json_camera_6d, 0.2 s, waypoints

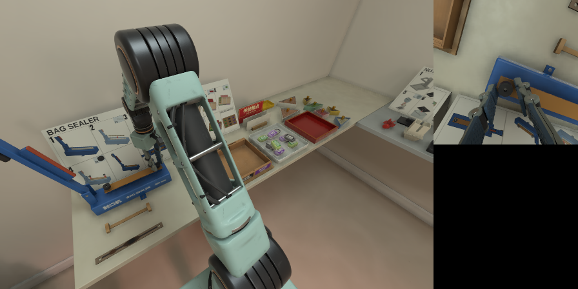R -255 78 751, 0 73 68, -35 64 -69, 33. Base. Camera 672, 0 -74 -68
{"arm": {"position": [-0.255, 0.078, 0.751], "rotation": [0.937, 0.239, -0.254, -0.349, 0.638, -0.687], "gripper": 0.033}, "base": [0.000, 0.000, 0.000]}

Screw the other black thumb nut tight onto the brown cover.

{"arm": {"position": [-0.255, 0.078, 0.751], "rotation": [0.987, -0.107, 0.122, 0.163, 0.672, -0.723], "gripper": 0.033}, "base": [0.000, 0.000, 0.000]}
